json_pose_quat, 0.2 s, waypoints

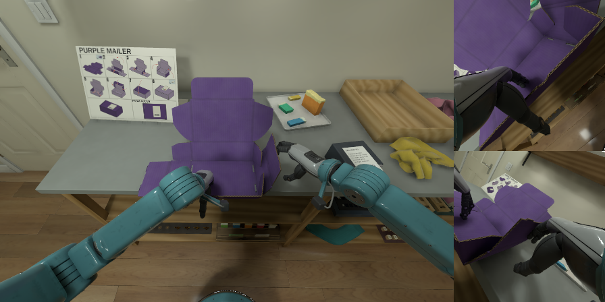R 493 -169 890, 34 32 -88, 81 38 45, 65, tips 15 8 125, 21 88 126, 4 88 126. L 423 63 822, -8 1 -100, -99 11 8, 96, tips 15 12 123, 21 -106 124, 4 -105 125. Base. Head 0 49. Camera 151 0 1347, 66 0 -75, 0 -100 0
{"right": {"position": [0.493, -0.169, 0.890], "rotation": [0.062, 0.506, 0.828, 0.234], "gripper": 0.065, "thumb": [0.015, 0.008, 0.125], "index": [0.021, 0.088, 0.126], "middle": [0.004, 0.088, 0.126]}, "left": {"position": [0.423, 0.063, 0.822], "rotation": [0.027, 0.667, -0.744, -0.029], "gripper": 0.096, "thumb": [0.015, 0.012, 0.123], "index": [0.021, -0.106, 0.124], "middle": [0.004, -0.105, 0.125]}, "base": [0.000, 0.000, 0.000], "head": [0.000, 0.849]}

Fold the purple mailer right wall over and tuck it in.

{"right": {"position": [0.508, -0.149, 0.887], "rotation": [0.032, 0.561, 0.782, 0.270], "gripper": 0.032, "thumb": [0.016, 0.030, 0.123], "index": [0.021, 0.074, 0.125], "middle": [0.004, 0.079, 0.125]}, "left": {"position": [0.420, 0.064, 0.815], "rotation": [0.039, 0.664, -0.745, -0.042], "middle": [0.005, -0.100, 0.127]}}
